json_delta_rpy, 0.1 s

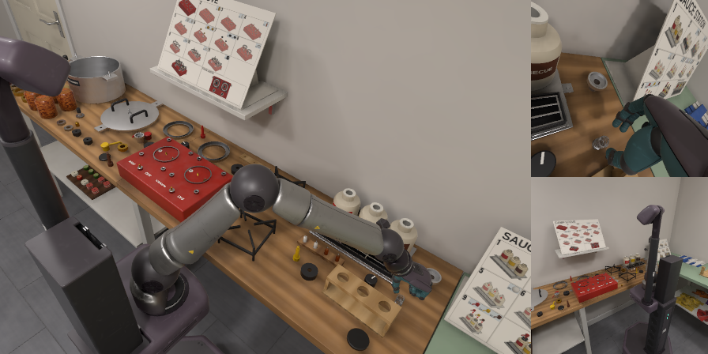R 501 -491 77, 0 0 -100, 65 -76 0, 32, tips 15 23 124, 23 70 126, 6 70 125, -10 41 66, -21 39 60. Base. Camera -200 -519 942, 60 46 -65, 64 -77 5

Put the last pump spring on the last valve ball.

{}
